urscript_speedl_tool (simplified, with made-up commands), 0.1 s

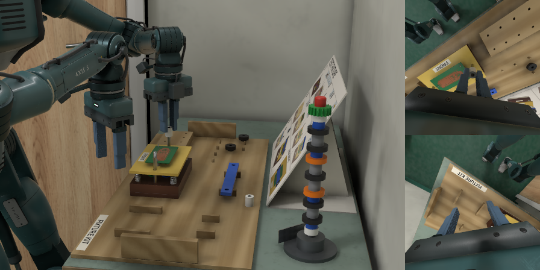R -174 400 1083, 0 100 0, -60 0 80, 64. L -79 433 1388, 0 100 0, 80 0 60, 17. Base. Camera 557, 0 31 95, 100 -1 0

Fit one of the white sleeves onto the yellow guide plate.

right: speedl(in_tool([0.000, 0.000, 0.000, 0.00, 0.00, 0.00]), a=5)
right: rq_move(106)
left: speedl(in_tool([0.000, 0.002, 0.022, 0.00, 0.00, 0.00]), a=5)
left: rq_move(234)
set_base([0.000, 0.000, 0.00])
